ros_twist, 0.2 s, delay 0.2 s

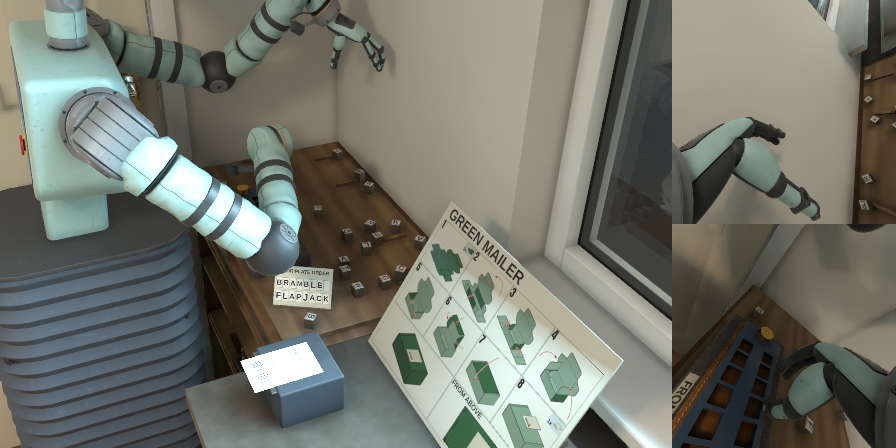R 375 40 80, 0 -1 -100, 33 94 0, 38, tips 12 15 105, 20 65 105, 5 66 105. L 597 76 334, 18 12 -98, -81 58 -7, 81, tips 12 10 103, 20 -89 104, 5 -89 105. Base. Camera -43 -1314 933, 33 77 -55, 92 -39 0

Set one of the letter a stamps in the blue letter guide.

right_twist: {linear: {x: 0.068, y: -0.171, z: -0.004}, angular: {x: 0.01, y: 0.01, z: 1.44}}
right_gripper: {position: 0.029}
right_thumb: {thumb_x: 0.000, thumb_y: 0.015, thumb_z: -0.002}
right_index: {index_x: 0.000, index_y: -0.012, index_z: -0.002}
right_middle: {middle_x: 0.000, middle_y: -0.013, middle_z: -0.001}
left_twist: {linear: {x: 0.000, y: 0.000, z: 0.000}, angular: {x: 0.00, y: 0.00, z: 0.00}}
left_gripper: {position: 0.081}
left_thumb: {thumb_x: 0.000, thumb_y: 0.000, thumb_z: 0.000}
left_index: {index_x: 0.000, index_y: 0.000, index_z: 0.000}
left_middle: {middle_x: 0.000, middle_y: 0.000, middle_z: 0.000}
cmd_vel: {linear: {x: 0.000, y: 0.000}, angular: {z: 0.00}}
